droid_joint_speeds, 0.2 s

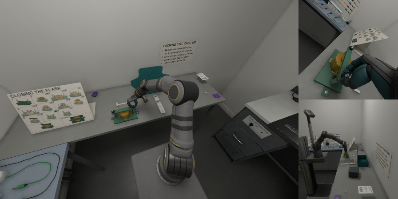R joints 29 37 35 97 23 44 -91, 501 101 103, -1 1 -100, 26 97 0, 14, tips 13 25 104, 17 52 105, 3 52 105. Torso joints 584. Base. Camera 14 134 705, 63 -21 -74, -32 -95 0

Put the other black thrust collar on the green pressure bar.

[0.01, 0.02, 0.00, 0.01, 0.00, -0.02, -0.03, 1.00, 0.000, 0.000, 0.000, 0.000, 0.000, 0.000, 0.000, 0.000, 0.000, 0.000, 0.000, 0.000, 0.00]
